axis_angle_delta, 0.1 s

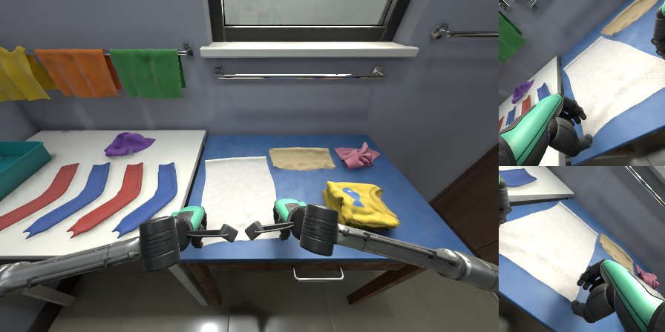R 407 -87 796, 0 0 -100, 100 8 0, 28, tips 15 25 124, 21 68 125, 4 69 125, -12 69 122, -28 71 109. L 387 130 796, 0 0 -100, -100 -9 0, 28, tips 15 -25 124, 21 -69 125, 4 -69 125, -13 -68 122, -28 -71 110. Base. Head 0 33. Camera 164 0 1258, 73 0 -68, 0 -100 0

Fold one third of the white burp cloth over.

right position: 0.0 0.0 -0.4; rotation: 0.27 0.22 -0.94 0.1; thumb: 0.0 0.0 0.0; index: 0.0 0.0 0.0; middle: 0.0 0.0 0.0; ring: 0.0 0.0 0.0
left position: 0.0 0.1 -0.4; rotation: -0.30 0.44 0.85 0.1; gripper: 2.8; thumb: 0.0 0.0 0.0; index: 0.0 0.0 0.0; middle: 0.0 0.0 0.0; little: 0.0 0.0 0.0
base: 0.0 0.0 0.0
